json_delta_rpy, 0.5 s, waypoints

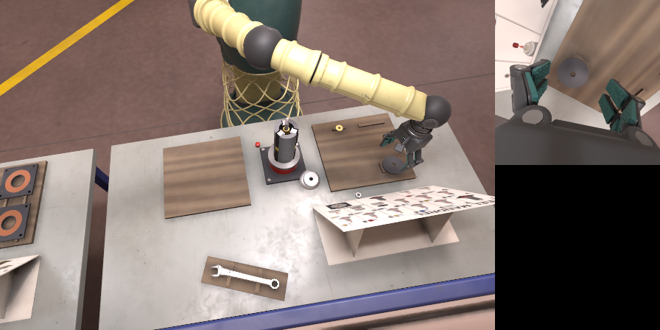R 781 348 91, 0 -1 -100, -96 -30 0, 94. Base. Camera 1200 -153 993, -46 1 -89, 13 99 -6

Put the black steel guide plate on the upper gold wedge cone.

{"arm": {"position": {"x": 5.5, "y": 9.4, "z": -50.0}, "rotation": {"roll": 0.5, "pitch": -0.4, "yaw": -1.0}}, "base": {"forward": -0.1, "left": 0.1, "turn_left": 0.0}}
